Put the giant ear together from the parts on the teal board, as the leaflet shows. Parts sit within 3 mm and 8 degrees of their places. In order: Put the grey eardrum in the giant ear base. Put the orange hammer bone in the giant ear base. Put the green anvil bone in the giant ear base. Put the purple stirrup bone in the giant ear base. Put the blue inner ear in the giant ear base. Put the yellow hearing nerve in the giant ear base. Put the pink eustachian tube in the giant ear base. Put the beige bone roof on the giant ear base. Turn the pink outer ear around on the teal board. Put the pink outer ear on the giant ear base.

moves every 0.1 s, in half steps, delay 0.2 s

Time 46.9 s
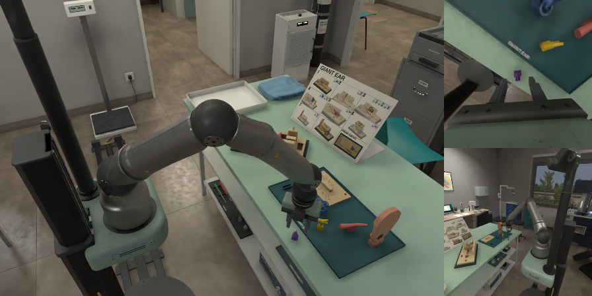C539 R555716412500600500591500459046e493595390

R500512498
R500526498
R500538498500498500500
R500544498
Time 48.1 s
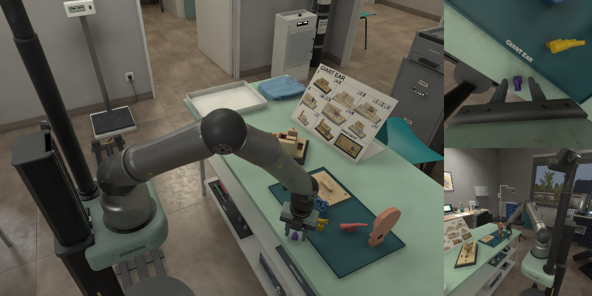C539 R555727411500600500591500460019e498601390

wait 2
R500486500
R499468502500502500500
R497446519500508500500
R494432543500514500500
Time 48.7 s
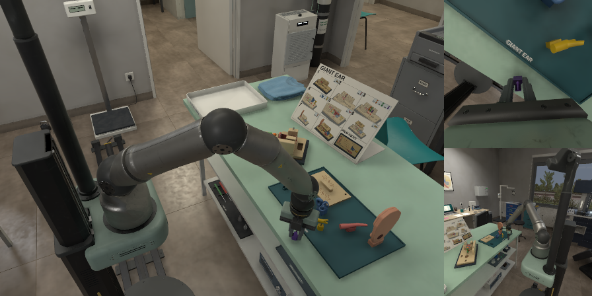C539 R555726411500600500591500460019e497601390

R492426572500522500500
R489430596500532502500
R487438609500536502500
R486446613500538500500
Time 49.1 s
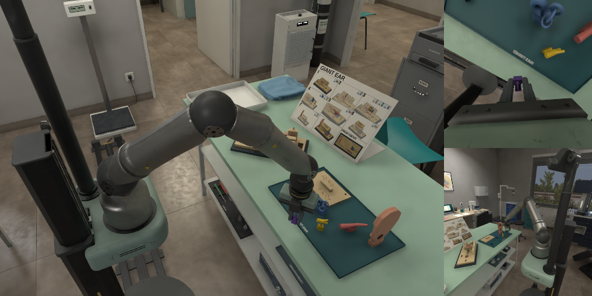C539 R554709424501600500585500447019e491590400

R485454617500540500500e488484565
R487460619500540500500
R488464621500540500500
R484466624500540500500
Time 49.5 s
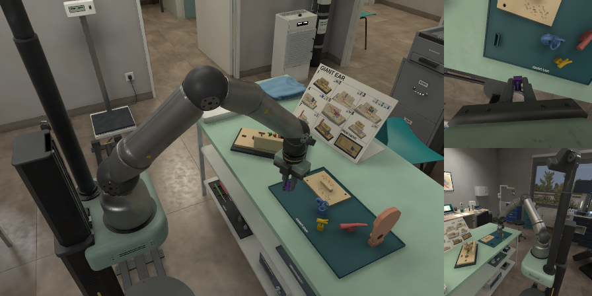C539 R551698449500600500565500424019e487585415

R484472624500540500500
R486476623502542500500
R487482625502542500500
R485486626500542500500
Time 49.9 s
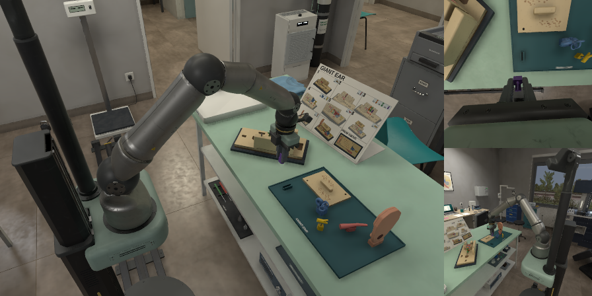C539 R549691473500600499542499409019e486586428

R485492628500542500500e505536575
R485500626500542500500
R486512623502542500500
R486522623502540500500
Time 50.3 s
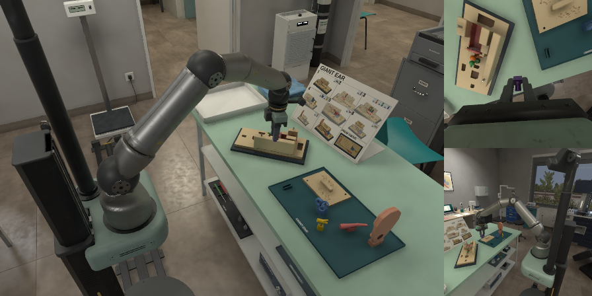C539 R546688502500600500510500401019e487591445

R486540615500538500500
R488560600500532500500
R492576566502522500500
R496584534501512498500
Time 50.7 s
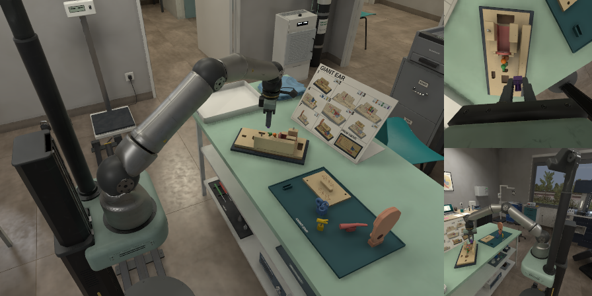C539 R543695532499600499476499403019e487611468

R501576512
R501562504502502500500
R500542500
R500526498
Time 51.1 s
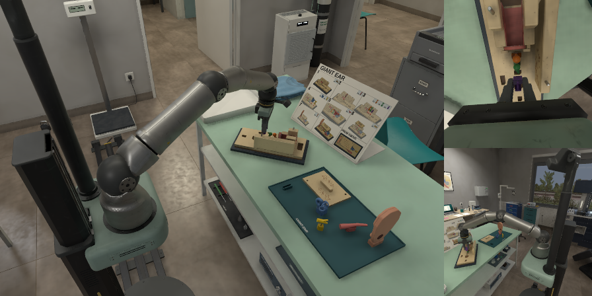C539 R542710539500600500468500405019e488620473

R500512500
hold
hold
hold
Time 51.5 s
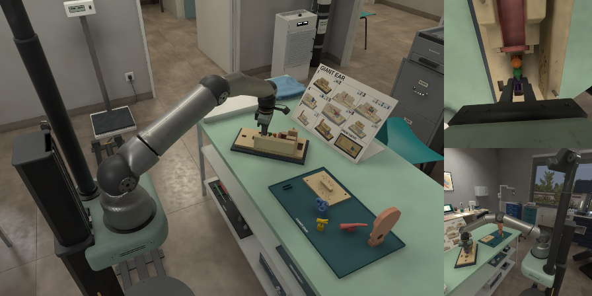C539 R542717539500600500468500405019e489623474

R500504498
R501506498498498500500
R501508498
R500510500500500500500
R500510500
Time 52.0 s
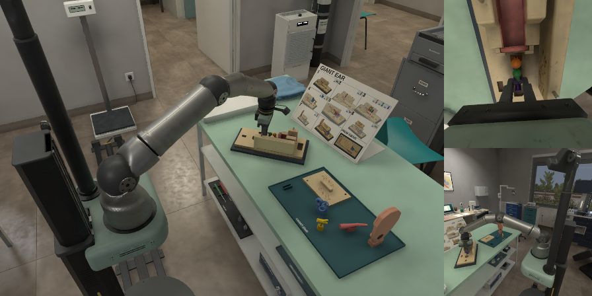C539 R542718539500600500468500405019e489623474

R500510500
R500508500
R500508500
R500508500
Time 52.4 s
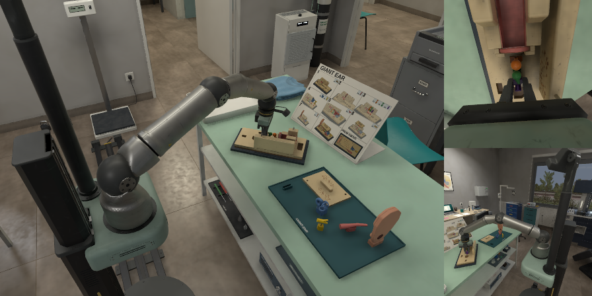C539 R542720539500600500468500405019e490624475

R500508500
hold
R500504500
hold
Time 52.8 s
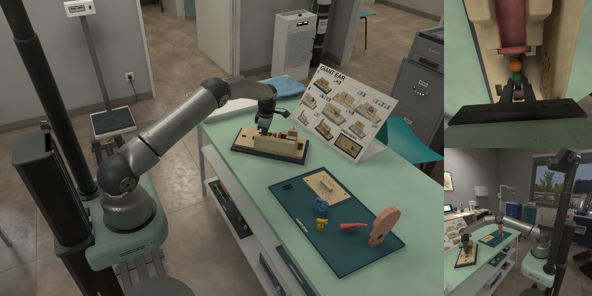C539 R542721539500600500468500405019e490625475

hold
R500500500
hold
hold
hold
R500500500500500500510
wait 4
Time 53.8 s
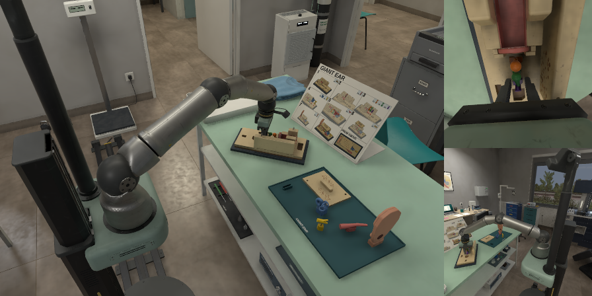C539 R542721539500600500468500405029e490625475

hold
R500488500
R500472500500500500511
R501442498
R504418493500502500500
R513402472500506498500
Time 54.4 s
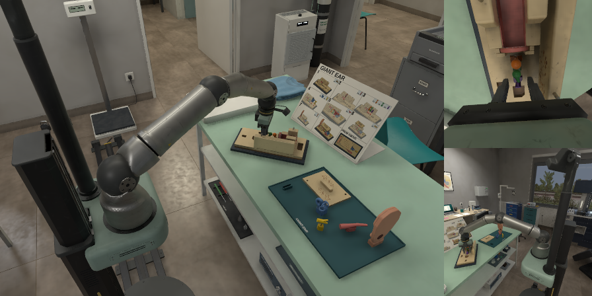C539 R542714538500600500468500405040e489621474

R523402445498512499500
R535420419497518497500
R543442402499522494500
R549464393497524495500
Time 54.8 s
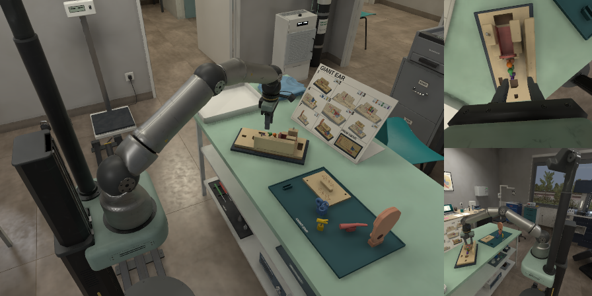C539 R546696530501600499462500408040e487610468

R549478386497524497500
R551492386497526497500
R551498384497526495500e512478449
R551508384495524495500e515486453
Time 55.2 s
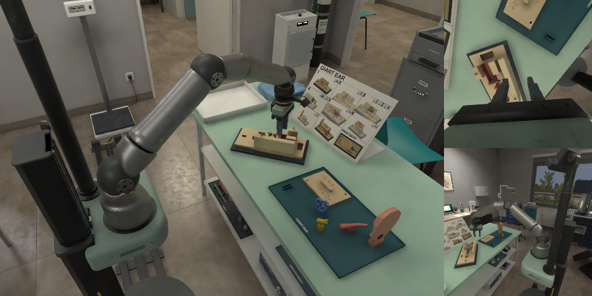C539 R558688502505600497443500418040e487597453

R551514384495524495500e516494459
R549520386497526495500
R549524386497526495500
R548530389495524497500
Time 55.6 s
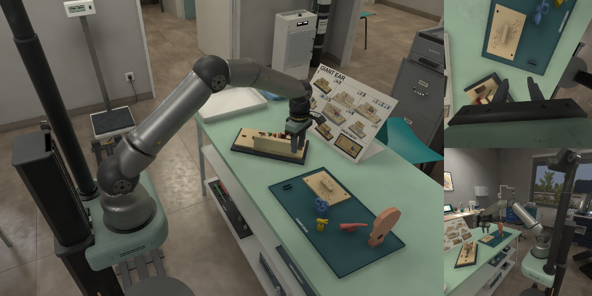C539 R568691476508599492428500430040e490595443

R546536395495522497500
R540538407495520497500
R532536424495516497500
R526536440497512497500
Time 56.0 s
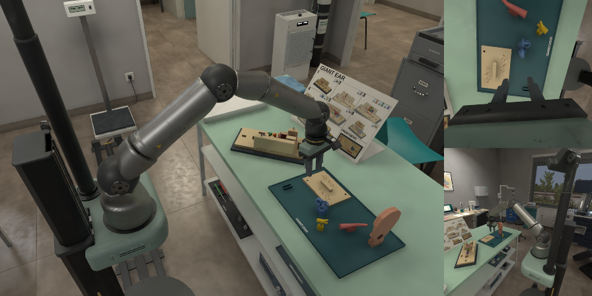C539 R577698455508599488418500443040e495598438

R518532458498510499500
R510526475
R504518491500502498500
R501510498
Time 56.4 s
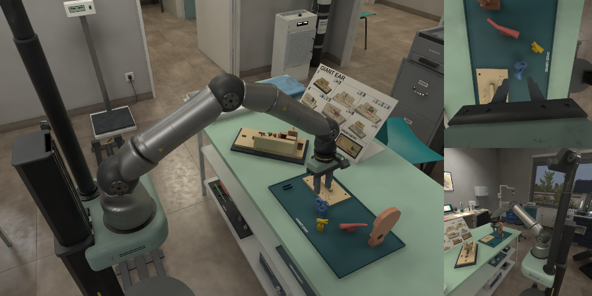C539 R582705443508599485413500450040e500603435

hold
hold
hold
R500510500
